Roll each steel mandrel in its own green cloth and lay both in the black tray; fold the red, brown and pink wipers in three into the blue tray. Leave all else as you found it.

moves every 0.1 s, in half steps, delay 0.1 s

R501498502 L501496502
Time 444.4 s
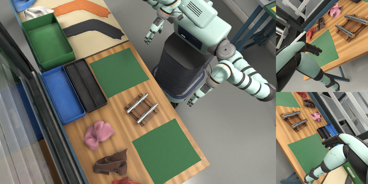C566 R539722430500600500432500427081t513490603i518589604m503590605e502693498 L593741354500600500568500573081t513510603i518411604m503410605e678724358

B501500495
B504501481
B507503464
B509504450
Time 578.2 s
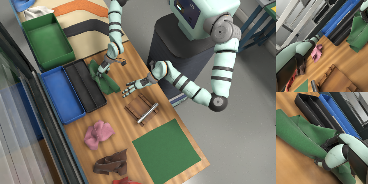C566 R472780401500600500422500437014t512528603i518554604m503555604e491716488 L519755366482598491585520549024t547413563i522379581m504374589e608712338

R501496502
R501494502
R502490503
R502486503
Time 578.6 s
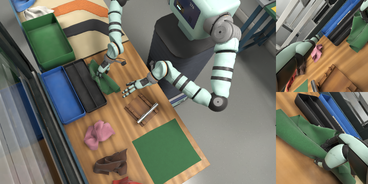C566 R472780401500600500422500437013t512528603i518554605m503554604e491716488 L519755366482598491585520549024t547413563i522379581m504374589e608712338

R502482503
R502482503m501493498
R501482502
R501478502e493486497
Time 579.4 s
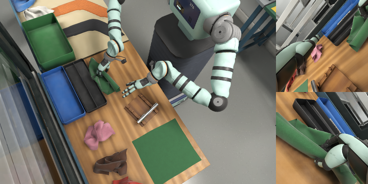C566 R473775402500600500422500437013t513528603i518554605m504554605e489713489 L519755366482598491585520549024t547413563i522379581m504374589e608712338

R501488502 Lm500501500
hold
Lm500497496
hold
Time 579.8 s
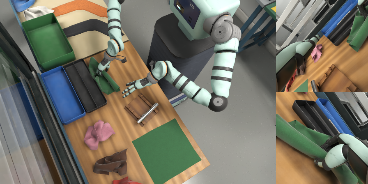C566 R473774402500600500422500437013t513528603i518554605m504553605e489712489 L519755366482598491585520549023t547413563i522379581m504376592e608712338

hold
hold
hold
R504492502
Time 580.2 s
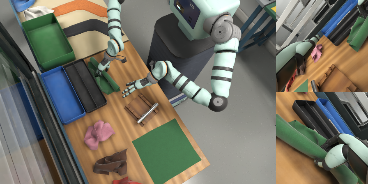C566 R473774402500600500422500437013t513528603i518554605m504553605e489712489 L519755366482598491585520549024t547413563i522379581m504374589e608712338

hold
hold
hold
hold
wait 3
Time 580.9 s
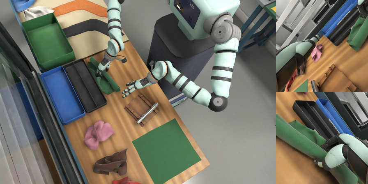C566 R473774402500600500422500437013t513528603i518554605m504553605e489712490 L519755366482598491585520549024t547413563i522379581m504374589e608712338

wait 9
Lm500501500
hold
Lm500497496
hold
hold
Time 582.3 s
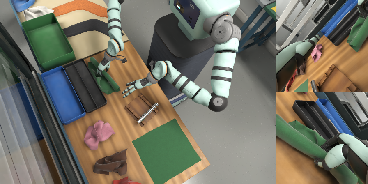C566 R473774402500600500422500437013t513528603i518554605m504553605e489712490 L519755366482598491585520549023t547413563i522379581m504376592e608712338

hold
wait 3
R502492503
R502486503500502500500
R501480502499504498500
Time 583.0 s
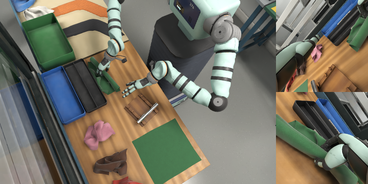C566 R473774402500600500422500438013t513528603i518554605m504553605e489712490 L519755366482598491585520549024t547413563i522379581m504374589e608712338

R503478501
R504474502497504499500
R504470502498504501500
R504470502500504500500
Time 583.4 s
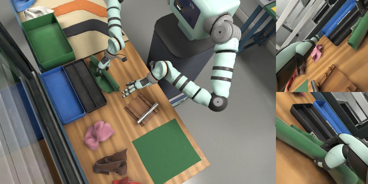C566 R473770402501600499420500440013t512528603i518554605m504553604e488711490 L519755366482598491585520549024t547413563i522379581m504374589e608712338

R504470502499504498500t503520492
R503468501497504499500
R503470501497506499500
R504470502
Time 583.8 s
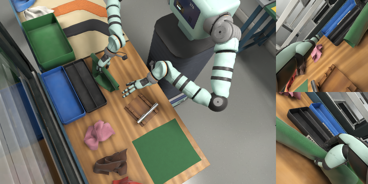C566 R474764401501600498418500443012t513528603i517554605m504553604e487710490 L519755366482598491585520549024t547413563i522379581m504374589e608712338

R504470502500504500500
R502472503500504500500
R502476503499504498500
R502480503
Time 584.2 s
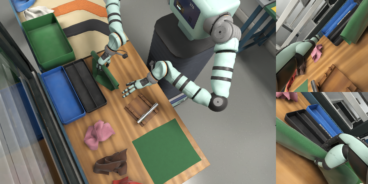C566 R474759401502600498416500445012t512528603i517554605m504553604e487708490 L519755366482598491585520549024t547413563i522379581m504374589e608712338

R502484503500502500500 Lm500501500
hold
R503492501 Lm500497496
hold
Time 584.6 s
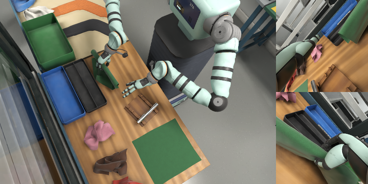C566 R474758402502600498416501446013t512528603i517554605m504553604e486707490 L519755366482598491585520549023t547413563i522379581m504376592e608712338

hold
hold
R501490502
R501486502498502501500
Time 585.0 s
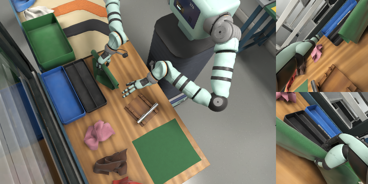C566 R474758401502600498416501446012t512528603i517554605m504553604e486707490 L519755366482598491585520549024t547413563i522379581m504374589e608712338

R502480503e496488498
R502474503500504500500e495486499
R504470502499504498500e495486496
R504468502497504499500
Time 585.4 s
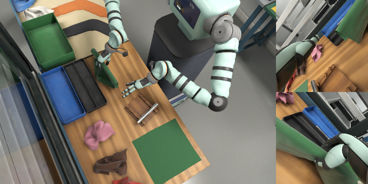C566 R474754401502600497414500448012t513529603i517554605m504553604e485705490 L519755366482598491585520549024t547413563i522379581m504374589e608712338

R503466501498504501500 L501496502
R504466502500504500500
R504466502500504500500
R502466503500504500500
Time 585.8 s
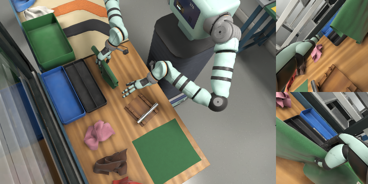C566 R475748401502600496413500451012t512529603i517554605m504553604e485702490 L519755366482598491585520549024t547413563i522379581m504374589e608712338

R501466502499504498500
R503468501497506499500
R504470502
R502472503500504500500
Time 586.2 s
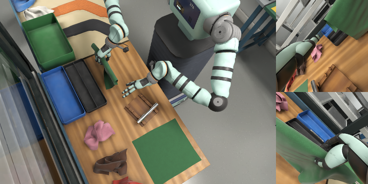C566 R475742401502600495411500454012t512529603i517554605m504553604e484700489 L519755366482598491585520549024t547413563i522379581m504374589e608712338

R502476503
R504484502
R501488502
R501492502
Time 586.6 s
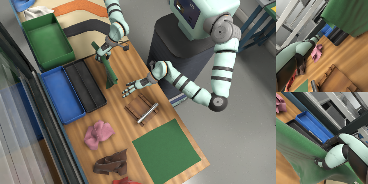C566 R475739401502600495411500455012t512529603i517554605m504553604e483698488 L519755366482598491585520549024t547413563i522379581m504374589e608712338

Lm500501500
hold
Lm500497496
hold
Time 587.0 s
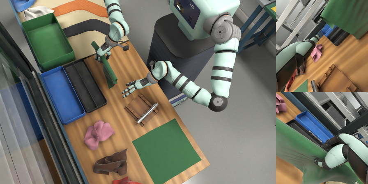C566 R475739401502600495411500455012t512529603i517554605m504553604e483698488 L519755366482598491585520549023t547413563i522379581m504376592e608712338

hold
hold
hold
hold
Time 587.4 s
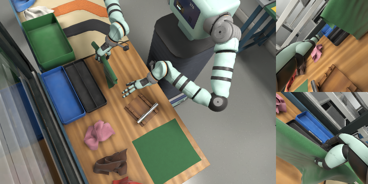C566 R475739401502600495411500455012t512529603i517554605m504553604e483698488 L519755366482598491585520549024t547413563i522379581m504374589e608712338

hold
hold
hold
hold
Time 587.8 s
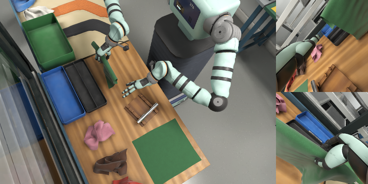C566 R475739401502600495411500455012t512529603i517554605m504553604e483698488 L519755366482598491585520549024t547413563i522379581m504374589e608712338

hold
hold
hold
hold
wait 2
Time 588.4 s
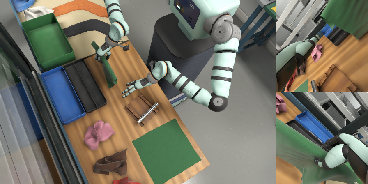C566 R475739401502600495411500455012t512529603i517554605m504553604e483698488 L519755366482598491585520549024t547413563i522379581m504374589e608712338

hold
hold
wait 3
Lm500501500
hold
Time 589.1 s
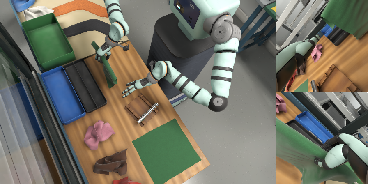C566 R475739401502600495411500455012t512529603i517554605m504553604e483698488 L519755366482598491585520549024t547413563i522379581m504374589e608712338

Lm500497496
hold
hold
hold
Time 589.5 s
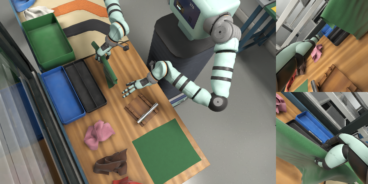C566 R475739401502600495411500455012t512529603i517554605m504553604e483698488 L519755366482598491585520549024t547413563i522379581m504374590e608712338

hold
hold
hold
hold
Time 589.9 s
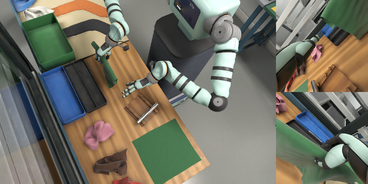C566 R475739401502600495411500455012t512529603i517554605m504553604e483698488 L519755366482598491585520549024t547413563i522379581m504374589e608712338

hold
hold
hold
hold
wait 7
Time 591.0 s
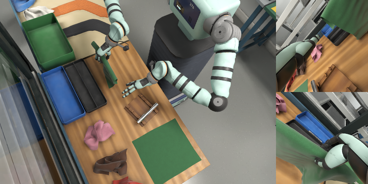C566 R475739401502600495411500455012t512529603i517554605m504553604e483698488 L519755366482598491585520549024t547413563i522379581m504374589e608712338

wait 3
Lm500501500
R502494503498500501500 Lm500497497
hold
hold
Lm500500499
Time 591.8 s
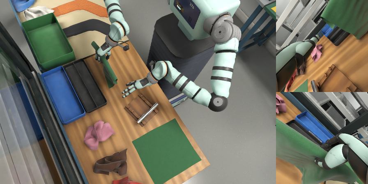C566 R475739401502600495411499455012t512529603i517554605m504553604e483698489 L519755366482598491585520549024t547413563i522379581m504373588e608712338

Lm500500499
hold
Lm500501500
Lm500497496
hold
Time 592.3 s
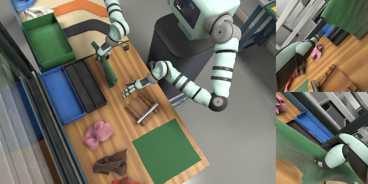C566 R475739401502600495411499455012t512529603i517554605m504553604e483698489 L519755366482598491585520549023t547413563i522379581m504376591e608712338

hold
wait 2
R505496504
R511500507
R515504510
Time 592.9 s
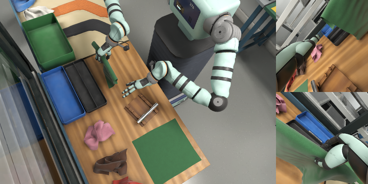C566 R476739401502600495411499455012t512529603i517554605m504553604e483698489 L519755366482598491585520549024t547413563i522379581m504374589e608712338

R519508512
R523512515
R525516515
R525516515
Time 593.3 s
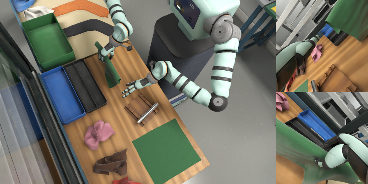C566 R480743404502600495411499455012t512529603i517554605m504553604e484700490 L519755366482598491585520549024t547413563i522379581m504374589e608712338

R524518513
R523520515
R523520515 Lm500501500
R523520515 Lm500497497
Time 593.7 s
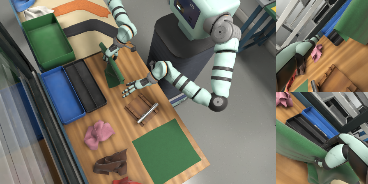C566 R485748406502600495411499455012t512529603i517554605m504553604e485704492 L519755366482598491585520549024t547413563i522379581m504374589e608712338

R523520515
R522520513
R522520513i499485495e504512502 Lm500500499
R523522515t503517493m500497499e505512504 Lm500500499
